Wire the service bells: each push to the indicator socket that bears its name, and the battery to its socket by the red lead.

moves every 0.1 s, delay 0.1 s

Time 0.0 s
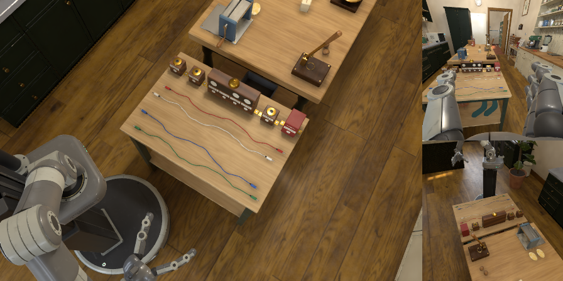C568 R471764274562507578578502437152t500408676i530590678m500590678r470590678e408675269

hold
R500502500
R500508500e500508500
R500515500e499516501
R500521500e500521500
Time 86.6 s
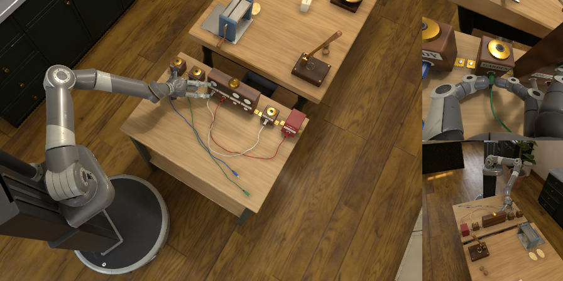C568 R480855474558560555580471448011t500480658i530626656m500514660r470625656e358761418

R502487479501508500500t500487501m500515500
R506487467501513500500t500490501r500499501e485495496
R510489462501517500500m500507500e479504496
R513492460501519499500t500498500e480513497
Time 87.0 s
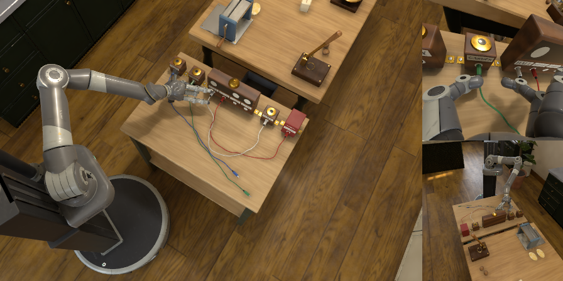C568 R482850463565560547572472436036t500469658i530625656m500528660r470625656e354758417

R515494459502519499500e484515498
R515495459502519499500e493509499
R516496459501519499500e500503500
R517498460501519499500
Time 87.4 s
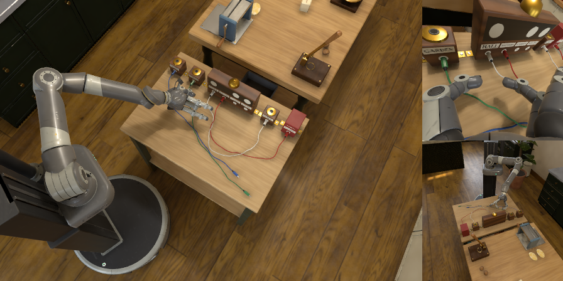C568 R488848445576558528550473418039t500468658i530625656m500530660r470625657e348763416

R517499460501519499500
R517499460501519500500
R518500459501519500500
R518501460501518499500
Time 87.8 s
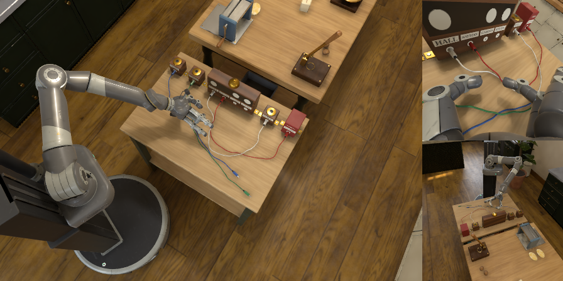C568 R497847424582557503521475405039t500468658i530625656m500530660r470625657e356756417

R519501461502518499500
R518501460502519500500e536479500
R519502460501519500500e544474497
R520502460501519500500e546478496
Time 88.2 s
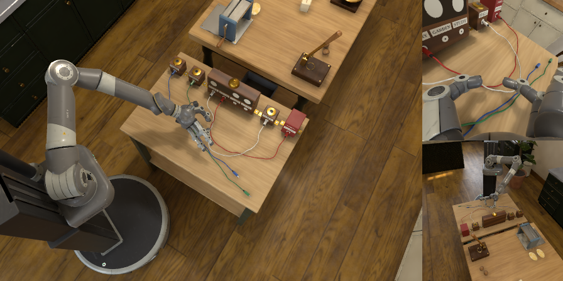C568 R504848408581556485497478402039t500468658i530625656m500530660r470625657e366752417

R520502461502519500500e548480493
R519503460502519500500e549482491
R520504460501518500500e551484488
R520504461501518500500e551488486
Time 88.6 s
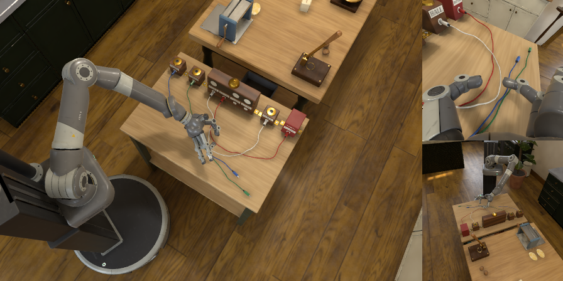C568 R512849389574557463469481407039t500468658i530625656m500530660r470625657e386743414

R520505461502519500500e553489482
R520506461502519500500e556490477
R520507463502518500500e552496477
R518507467502517500500e547500477
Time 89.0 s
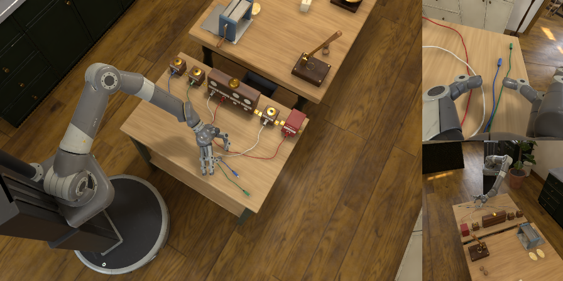C568 R521852372561557445444483419039t500468658i530625656m500530660r470625657e410739406

R513507476501512500500e538501479
R510506484501508500500e527501483
R506504491e515502491
R502503496500501500500e506502497
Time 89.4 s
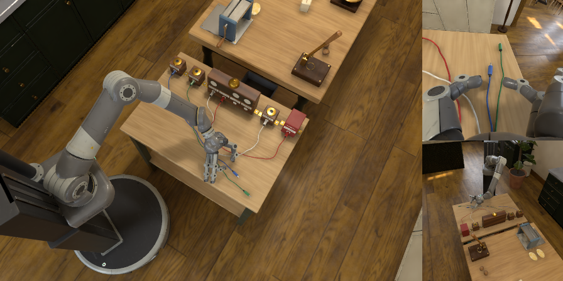C568 R526855361551558437431484430039t500468658i530625656m500530660r470625657e427739397

hold
hold
hold
R503501497t500506500m500496500
R506504495t500507500m500495500
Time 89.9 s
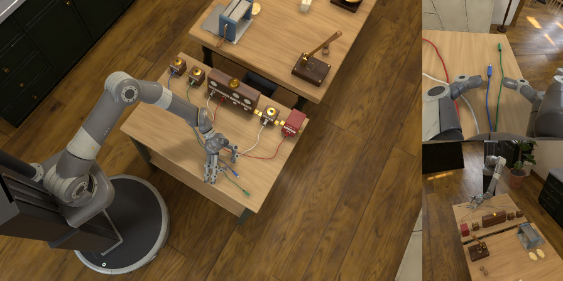C568 R526855361551558437430484430039t500468658i530625656m500530660r470625657e428739397

R510509491m500495500
R513513488m500495500
R511516489t500502500m500495500
R508517493t500502500m500495500
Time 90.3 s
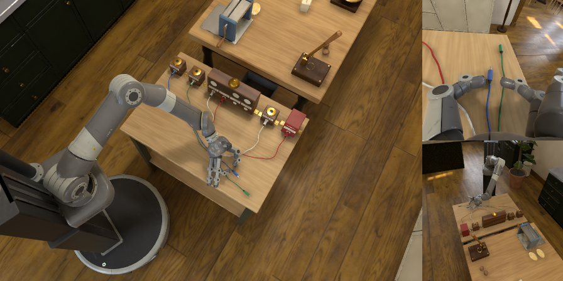C568 R531860357551558436430484430026t500474658i530625656m500524660r470625657e433745395

R503512496t500503499m500495500
R501506499t500504499m500495500
Rt500504499m500495500
Rt500504500m500495500
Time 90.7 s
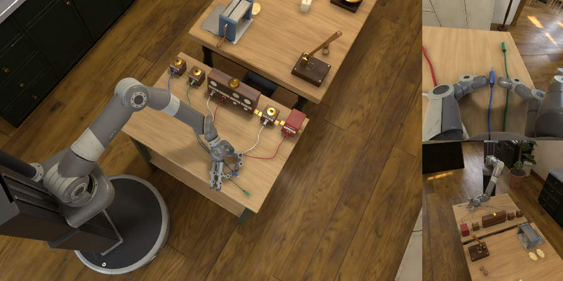C568 R533864356551558437430485430019t500476658i530625656m500518660r470625657e434748395

R499502499500500500500t500504500m500495500
Rt500504500m500495500
Rt500505500m500495500
Rt500505500m500495500
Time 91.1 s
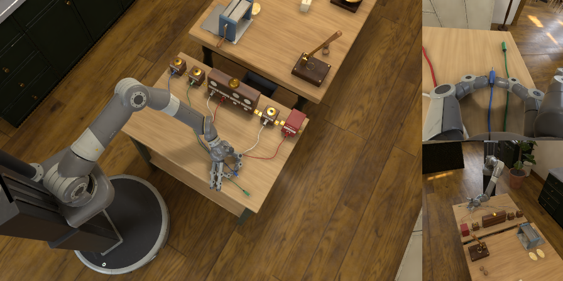C568 R533864356551558437430486430009t500480658i530625656m500512660r470625657e434748396

Rt500505500m500501500
Rt500503498i500499501m500495497r500499501
Rt500509494i500496504m500484490r500494505
Rt500514490i500492507m500474482r500493506
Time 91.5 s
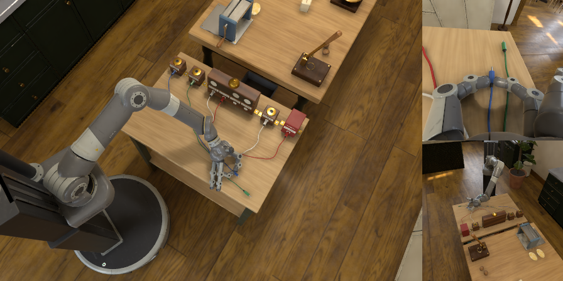C568 R533864356551558437430485430005t500483658i530625657m500512661r470624657e434748396

Rt500516489i500491508m500472479r500492506
Rt500518488i500492507m500471479r500492506
Ri500491507r500492506
Ri500493505r500492506
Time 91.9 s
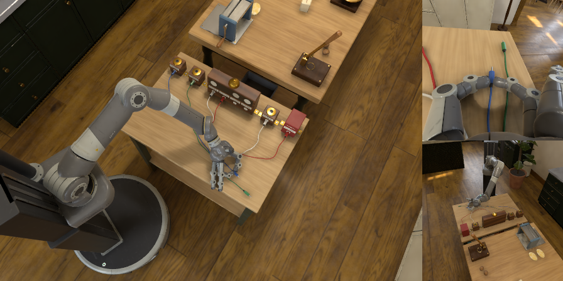C568 R533864355551558437430485430005t500483658i530616664m500511660r470618662e434748395

Ri500494504
hold
Ri500509493r500510492
Ri500512491r500514487
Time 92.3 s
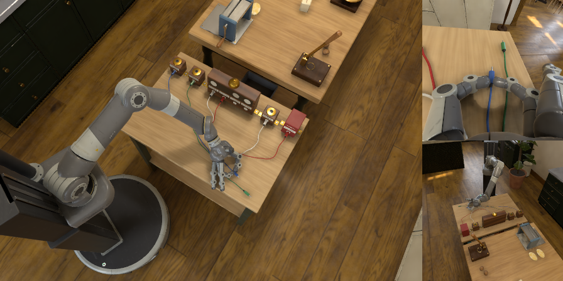C568 R532864355551558436430484430005t500483659i530610669m500511661r470617663e434748395

Ri500512491r500514487
Ri500511490r500507493
Rr500499501
Rr500496504
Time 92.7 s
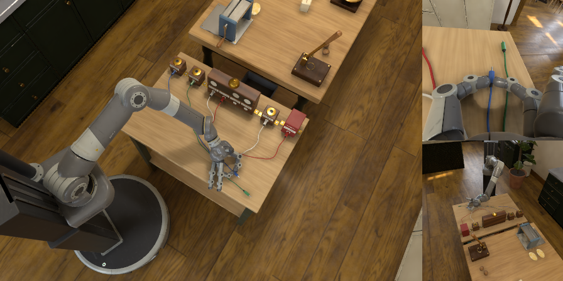C568 R532864355551558437430485430005t500483659i530622659m500511661r470630652e434748395

Ri500506495
hold
hold
hold
